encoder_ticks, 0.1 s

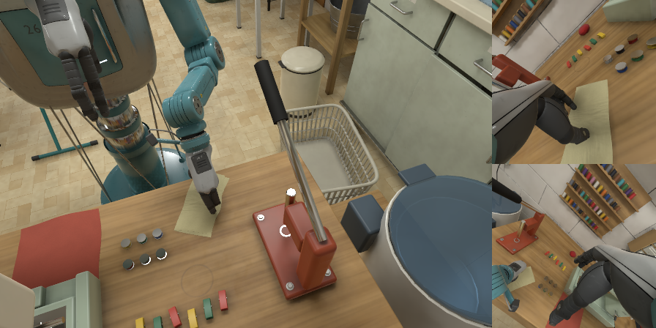R joints 118 -1 -91 94 -106 90 -85, 458 88 344, 0 0 -100, 100 0 0, 96, tips 15 -12 123, 21 106 124, 4 106 125. L joints 18 17 -21 103 1 -74 31, 509 210 15, 1 0 -100, -99 -11 -1, 29, tips 15 -16 125, 15 -77 126, 6 -44 75. Torso joints 300. Camera 919 192 646, -60 17 -78, 33 94 -4
3391,2036,1011,3121,837,3076,1085,96,15,-12,123,21,106,124,4,106,125,2254,2236,1813,3220,2058,1209,2398,29,15,-16,125,15,-77,126,6,-44,75,300

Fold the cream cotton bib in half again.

3391,2036,1011,3119,837,3076,1084,96,15,-12,123,21,106,124,4,106,125,2238,2195,1823,3223,1972,1166,2477,31,16,-14,125,15,-76,125,6,-44,75,299
